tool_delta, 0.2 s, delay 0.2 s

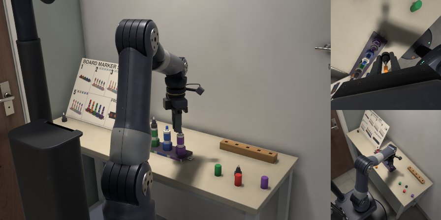R 24 554 1238, 0 100 -1, 28 -1 -96, 24. Base. Camera 693, -1 37 93, 100 3 0

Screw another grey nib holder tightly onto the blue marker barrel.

R488435465501500423476 B500500500
